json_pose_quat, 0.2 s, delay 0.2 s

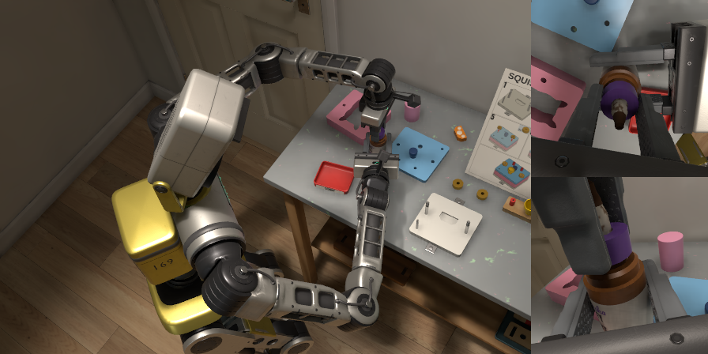R 542 116 106, 50 86 -10, 87 -50 0, 43. L 534 103 156, 0 0 -100, -75 -66 0, 32. Base. Camera 100 -748 1409, 8 56 -82, 92 -35 -15
{"right": {"position": [0.542, 0.116, 0.106], "rotation": [0.334, -0.642, -0.372, -0.581], "gripper": 0.043}, "left": {"position": [0.534, 0.103, 0.156], "rotation": [0.000, -0.912, 0.410, 0.003], "gripper": 0.032}, "base": [0.000, 0.000, 0.000]}

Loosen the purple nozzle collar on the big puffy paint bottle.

{"right": {"position": [0.541, 0.116, 0.107], "rotation": [0.334, -0.642, -0.372, -0.582], "gripper": 0.032}, "left": {"position": [0.533, 0.103, 0.156], "rotation": [0.000, -1.000, -0.030, 0.001], "gripper": 0.021}}
